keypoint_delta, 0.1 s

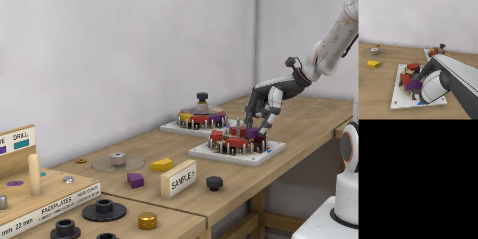R 227 409 1658, -38 91 -19, -57 -7 82, 15, tips 21 40 176, 21 90 178, 10 64 89, -14 60 79, -31 60 73. Base. Camera 503, 0 22 97, 100 1 0

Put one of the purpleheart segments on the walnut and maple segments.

R500501501493499511511501486t501515496i502485496m500500500r500500500l501500500 B500500500
